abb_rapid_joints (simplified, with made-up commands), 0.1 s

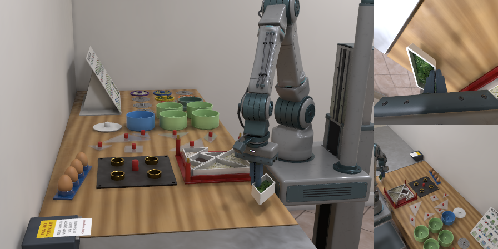R joints -39 19 18 121 -6 49 12, 284 313 74, -9 -10 -99, 74 -67 0, 3. Torso joints 457. Base. Camera 672 1470 609, -15 -94 -30, -99 15 2
MoveAbsJ [-38.7,19.5,17.6,120.6,-6.4,48.8,12.4], v10, fine, tool0;
g_MoveTo 2.6;
Set_torso [457.4];
Set_base [0.0,0.0,0.0];

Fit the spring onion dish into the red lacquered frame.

MoveAbsJ [-34.3,11.1,16.8,123.6,-2.7,53.6,9.9], v400, fine, tool0;
g_MoveTo 0.4;
Set_base [-0.1,0.0,0.0];
